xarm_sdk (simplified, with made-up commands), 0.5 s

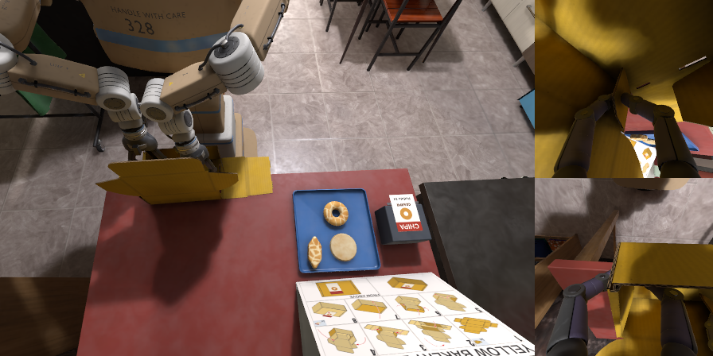R 362 -115 36, 29 -3 -96, -1 100 -4, 19, tips 0 -16 145, 0 19 144. L 435 73 51, 44 21 -88, -74 64 -21, 0, tips 0 2 142, 0 -10 147. Base. Camera 713 211 800, -37 6 -93, 5 100 5
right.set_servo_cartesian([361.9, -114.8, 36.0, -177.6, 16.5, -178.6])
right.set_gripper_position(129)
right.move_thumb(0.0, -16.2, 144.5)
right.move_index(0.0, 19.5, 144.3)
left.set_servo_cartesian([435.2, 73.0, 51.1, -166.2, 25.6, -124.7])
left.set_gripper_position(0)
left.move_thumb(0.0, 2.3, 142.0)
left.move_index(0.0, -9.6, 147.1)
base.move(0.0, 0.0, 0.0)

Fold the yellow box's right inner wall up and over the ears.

right.set_servo_cartesian([362.2, -115.5, 35.6, -177.6, 16.5, -178.6])
right.set_gripper_position(0)
right.move_thumb(0.0, 9.1, 132.9)
right.move_index(0.0, -11.7, 131.0)
left.set_servo_cartesian([434.4, 70.9, 47.6, -166.5, 25.2, -125.0])
left.move_thumb(0.0, -15.1, 132.1)
left.move_index(0.0, 27.1, 122.1)
